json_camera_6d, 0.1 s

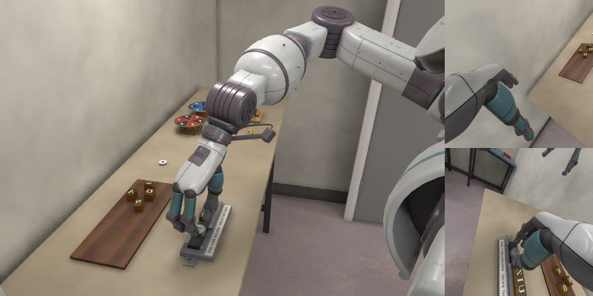R -49 151 703, -3 89 45, -67 32 -67, 29, tips 21 34 153, 34 83 155, 9 83 155. L -307 116 329, 1 88 47, 77 29 -56, 119, tips 21 14 152, 30 -130 154, 6 -130 154. Camera 519, -1 -89 -46
{"right": {"position": [-0.049, 0.151, 0.703], "rotation": [0.742, 0.317, -0.591, -0.670, 0.317, -0.671], "gripper": 0.029, "thumb": [0.021, 0.034, 0.153], "index": [0.034, 0.083, 0.155], "middle": [0.009, 0.083, 0.155]}, "left": {"position": [-0.307, 0.116, 0.329], "rotation": [0.634, -0.364, 0.683, 0.773, 0.291, -0.563], "gripper": 0.119, "thumb": [0.021, 0.014, 0.152], "index": [0.030, -0.130, 0.154], "middle": [0.006, -0.130, 0.154]}}

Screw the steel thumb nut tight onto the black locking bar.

{"right": {"position": [-0.049, 0.153, 0.705], "rotation": [0.894, 0.205, -0.399, -0.448, 0.379, -0.810], "gripper": 0.028, "thumb": [0.021, 0.033, 0.153], "index": [0.034, 0.083, 0.155], "middle": [0.009, 0.083, 0.154]}, "left": {"position": [-0.307, 0.116, 0.329], "rotation": [0.634, -0.364, 0.683, 0.773, 0.290, -0.564], "gripper": 0.119, "thumb": [0.021, 0.014, 0.152], "index": [0.030, -0.130, 0.154], "middle": [0.006, -0.130, 0.154]}}
